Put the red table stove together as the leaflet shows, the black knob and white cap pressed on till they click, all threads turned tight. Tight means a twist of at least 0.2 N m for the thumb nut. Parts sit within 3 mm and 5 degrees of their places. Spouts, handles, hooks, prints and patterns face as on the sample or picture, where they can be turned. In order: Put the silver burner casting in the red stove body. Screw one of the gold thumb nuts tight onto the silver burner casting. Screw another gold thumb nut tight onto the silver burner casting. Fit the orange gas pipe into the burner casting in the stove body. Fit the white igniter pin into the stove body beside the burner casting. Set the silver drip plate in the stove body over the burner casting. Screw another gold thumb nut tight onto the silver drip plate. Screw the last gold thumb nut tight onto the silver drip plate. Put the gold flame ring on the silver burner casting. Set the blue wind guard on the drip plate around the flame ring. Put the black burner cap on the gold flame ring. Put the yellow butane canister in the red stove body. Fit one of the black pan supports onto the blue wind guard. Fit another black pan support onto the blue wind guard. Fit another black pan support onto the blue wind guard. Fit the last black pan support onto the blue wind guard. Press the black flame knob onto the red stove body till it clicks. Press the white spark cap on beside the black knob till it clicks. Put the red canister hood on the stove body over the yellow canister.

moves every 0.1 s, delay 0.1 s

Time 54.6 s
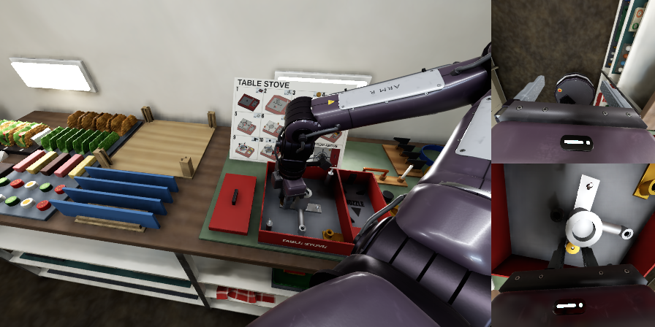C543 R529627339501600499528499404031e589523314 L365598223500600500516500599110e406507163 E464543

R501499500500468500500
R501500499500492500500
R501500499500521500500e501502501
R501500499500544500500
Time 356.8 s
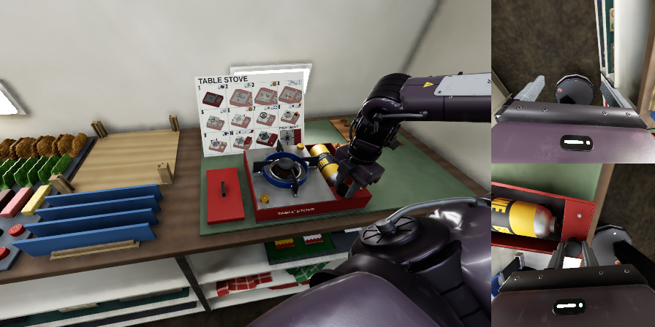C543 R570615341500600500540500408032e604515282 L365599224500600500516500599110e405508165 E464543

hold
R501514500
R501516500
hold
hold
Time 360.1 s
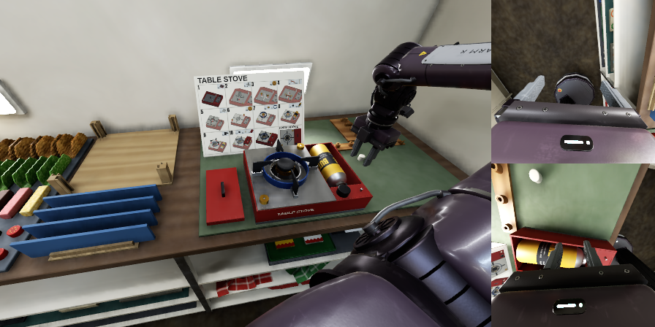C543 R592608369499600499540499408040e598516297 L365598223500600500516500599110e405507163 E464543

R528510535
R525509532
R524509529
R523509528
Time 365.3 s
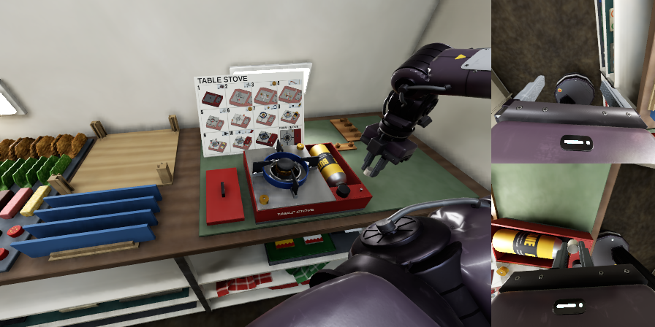C543 R588604348500600500540500408020e604514278 L365598223500600500516500599110e405507163 E464543

R494515489
R498513497
hold
R501500499
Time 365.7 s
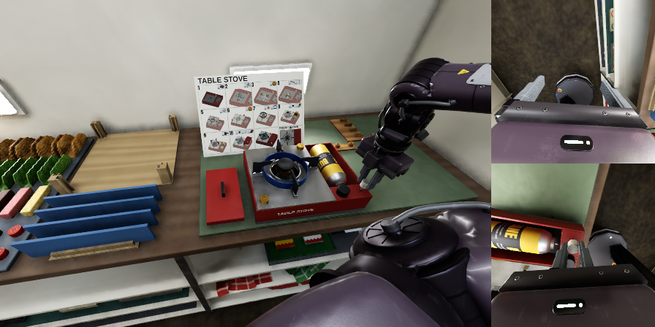C543 R584609342500600500540500408020e605515274 L365598223500600500516500599110e405507163 E464543

hold
hold
hold
hold
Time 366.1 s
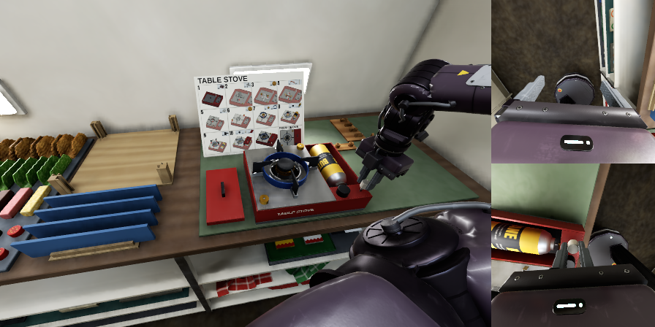C543 R584609342500600500540500408020e605515274 L365598223500600500516500599110e405507163 E464543

R501500500
hold
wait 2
R500501499
R500504500
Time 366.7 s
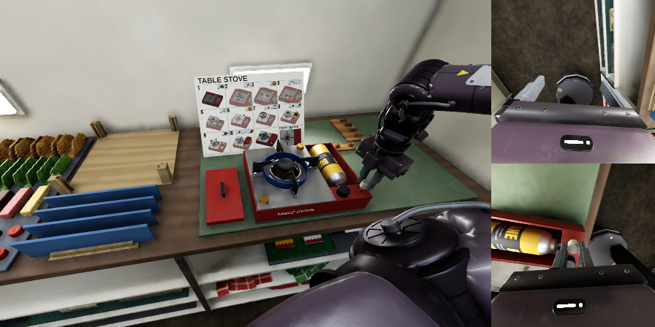C543 R584609342500600500540500408020e605515275 L365598223500600500516500599110e405507163 E464543

R500505500501500499500
R500505499
R500505499
R500505499
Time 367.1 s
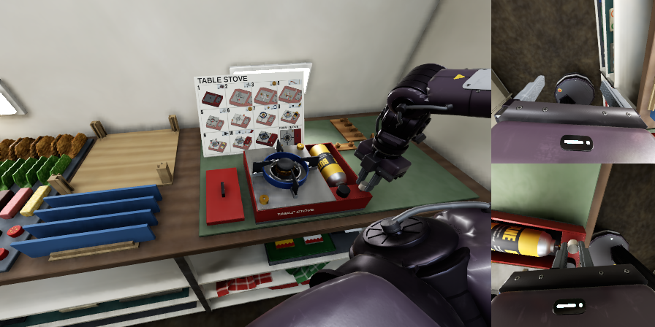C543 R584611342501600501540500408020e605515275 L365598223500600500516500599110e405507163 E464543

R501505499
R501506499
R501505500
R501503500
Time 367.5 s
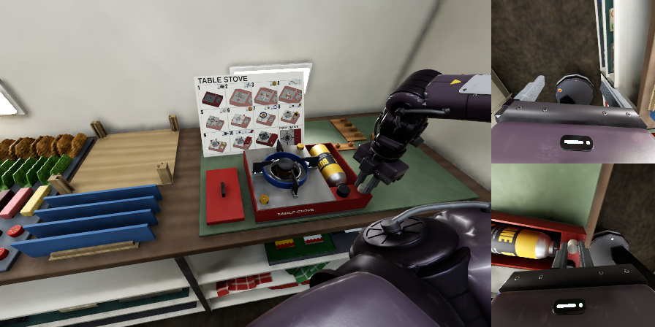C543 R584614342501600501540500408020e606516276 L365598223500600500516500599110e405507163 E464543

R501500499
hold
hold
hold
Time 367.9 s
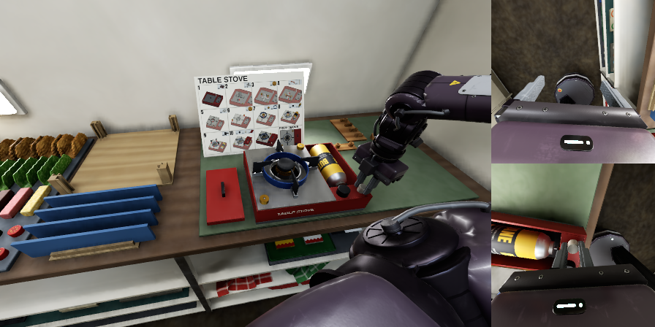C543 R584614342501600501540500408020e606516276 L365599223500600500516500599110e405508163 E464543

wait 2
R501502500
R501503500
R501505500
R501507500
hold
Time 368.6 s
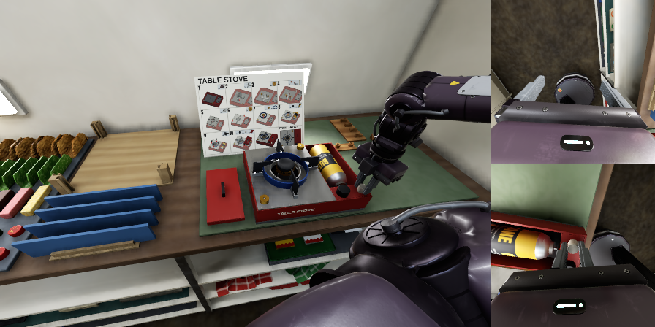C543 R585614343501600501540501408020e606516277 L365599223500600500516500599110e405508164 E464543

hold
hold
R501509499
R501510499
R501510500
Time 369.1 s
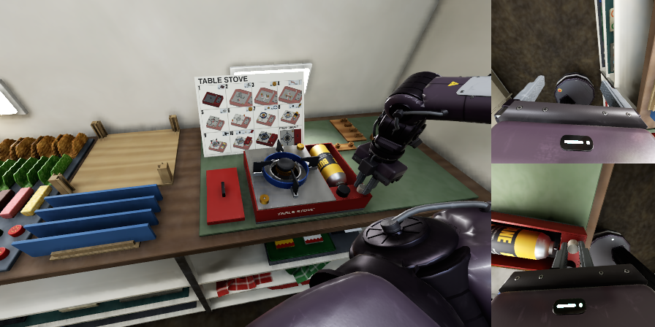C543 R585615343501600501540501408020e606517277 L365599224500600500516500599110e405508164 E464543

R501511500
R501512500
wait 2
R501508500
R501505500
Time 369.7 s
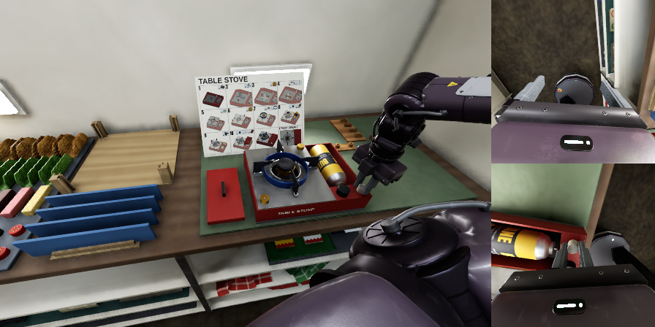C543 R585615343501600501540501408020e606517278 L365599224500600500516500599110e406508165 E464543

R501502500
R501499500
hold
hold
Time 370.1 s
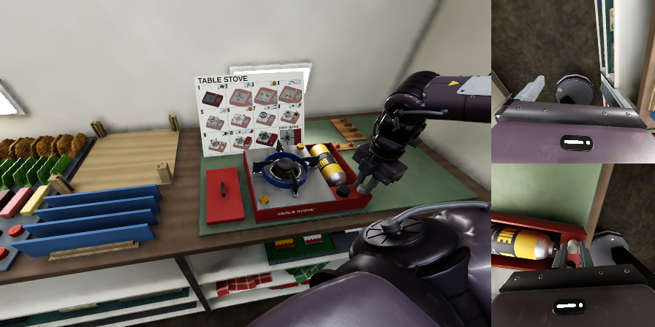C543 R584614342501600501540500408020e606516276 L365598223500600500516500599110e405507164 E464543

hold
hold
R501499500500500500514
hold
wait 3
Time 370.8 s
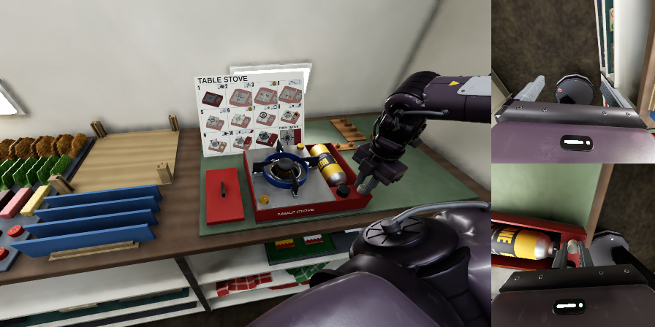C543 R584614342501600501540500408023e606516276 L365598223500600500516500599110e405507163 E464543

hold
R500498499
R500490499
R500481499
